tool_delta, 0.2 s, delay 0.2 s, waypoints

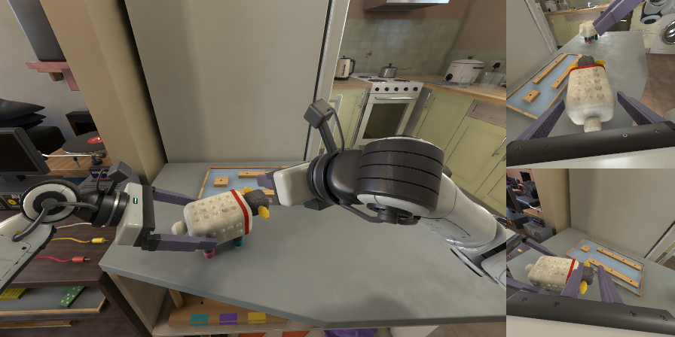R 38 244 346, -37 54 76, 90 0 44, 34. L -120 353 324, 74 57 36, 44 0 -90, 128. Base. Camera 453, 0 54 84, 100 0 0

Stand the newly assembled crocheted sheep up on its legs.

R500500500500500500500 L516500427499500499500 B500500500
